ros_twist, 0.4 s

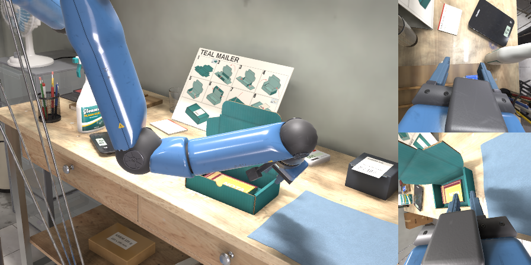R 460 -418 122, 49 52 -70, 16 -84 -52, 26. L 587 420 155, -10 -63 -77, -99 4 9, 68. Base. Camera -345 -970 597, 65 66 -37, 73 -69 5

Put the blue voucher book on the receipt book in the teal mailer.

right_twist: {linear: {x: 0.000, y: 0.000, z: 0.000}, angular: {x: 0.00, y: 0.00, z: 0.00}}
right_gripper: {position: 0.026}
left_twist: {linear: {x: -0.130, y: 0.163, z: -0.138}, angular: {x: 0.21, y: -0.20, z: 0.52}}
left_gripper: {position: 0.068}
cmd_vel: {linear: {x: 0.000, y: 0.000}, angular: {z: 0.000}}
